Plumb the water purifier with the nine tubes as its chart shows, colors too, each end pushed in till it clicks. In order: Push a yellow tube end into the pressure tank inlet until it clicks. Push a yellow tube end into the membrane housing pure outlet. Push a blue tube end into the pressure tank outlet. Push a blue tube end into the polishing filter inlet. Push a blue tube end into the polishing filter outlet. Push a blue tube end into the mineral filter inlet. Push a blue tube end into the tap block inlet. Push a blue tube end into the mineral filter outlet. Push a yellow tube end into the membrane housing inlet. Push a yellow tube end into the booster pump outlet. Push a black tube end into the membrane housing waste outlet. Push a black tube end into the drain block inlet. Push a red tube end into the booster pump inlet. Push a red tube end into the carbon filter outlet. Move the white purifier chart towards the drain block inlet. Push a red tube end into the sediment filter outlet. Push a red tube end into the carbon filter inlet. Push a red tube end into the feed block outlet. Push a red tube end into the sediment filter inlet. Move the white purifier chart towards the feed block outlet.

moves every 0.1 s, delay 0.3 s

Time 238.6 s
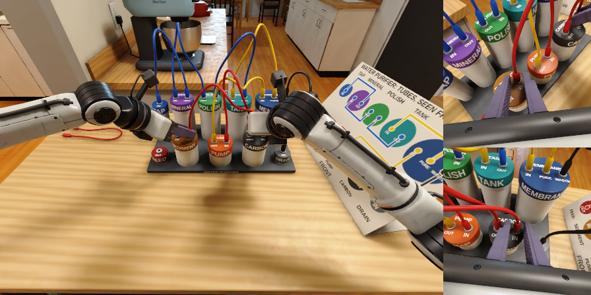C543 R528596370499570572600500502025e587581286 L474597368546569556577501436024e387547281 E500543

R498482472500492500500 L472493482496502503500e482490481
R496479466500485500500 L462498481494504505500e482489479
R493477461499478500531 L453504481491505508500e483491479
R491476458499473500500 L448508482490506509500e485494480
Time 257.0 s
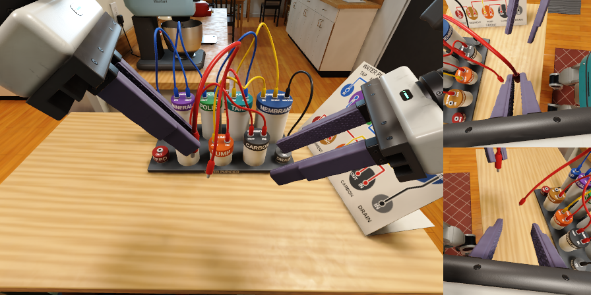C543 R520560306432570523531500595056e614568274 L489547301553583515527500404013e395538288 E500543

R472522515492501510500
R465527519491501512500
R464527518492501511500
R467522516494502509500
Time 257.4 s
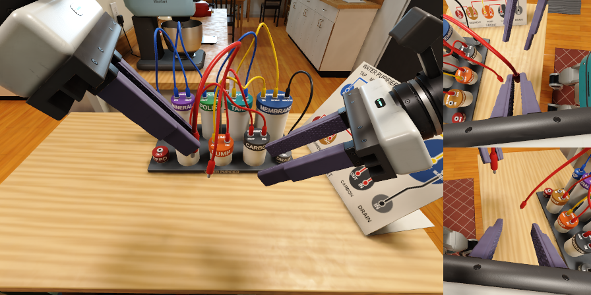C543 R515564308428567519531507595055e613571274 L489547301553584515527500404013e395538288 E500543

R472515513497502505500
R477509509499501502500
R483505507
R489504504
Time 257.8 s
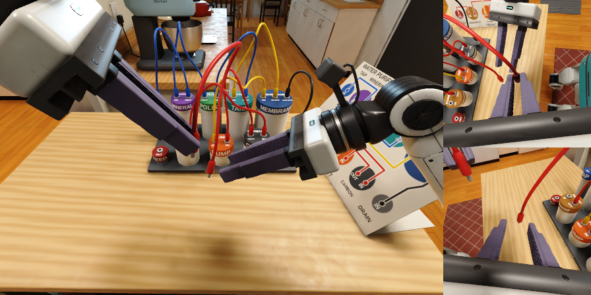C543 R499575315419557512530523592042e603583274 L489547301553584515527500404013e395538288 E500543

R495502502
R498500501
hold
R500500500500500500460
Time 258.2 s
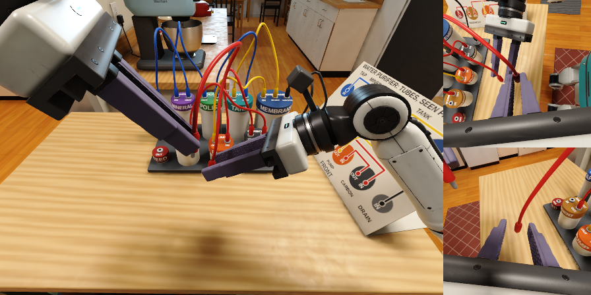C543 R492578318418557512530524592042e598585276 L489547301553583515527500404013e395538288 E500543

R501500500500500500460
R501500500500500500460
R500500500500500500468
hold
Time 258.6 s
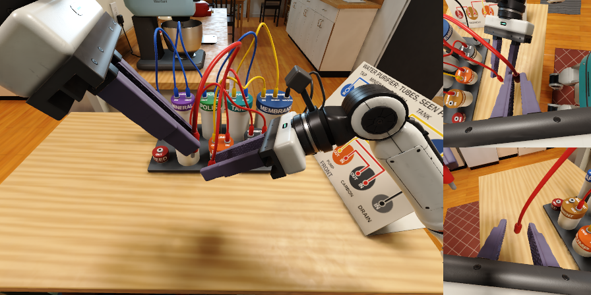C543 R492578318418556513530524592042e597585277 L489547301553583515527500404013e395538288 E500543

hold
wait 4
R506497501500502499500 L495504505
R512493501501505499500 L490509511500501499500
R511484497502509498500 L483517521500502498500
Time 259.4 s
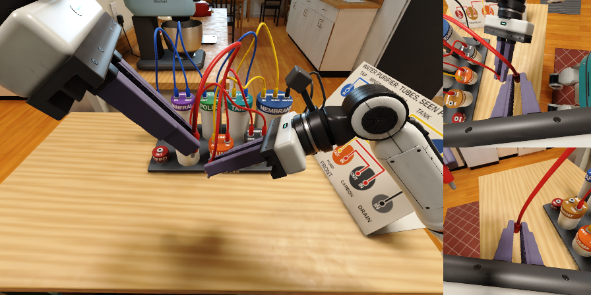C543 R492578318418556513531524592013e597585277 L489547301553583515527500404013e395538288 E500543

R506475491502511497500 L478524530501503498500
R497470488502513497500 L476527535501503498500
R487470489501513497500 L476528537501503499500
R478480503501513497500 L476529538501503499500
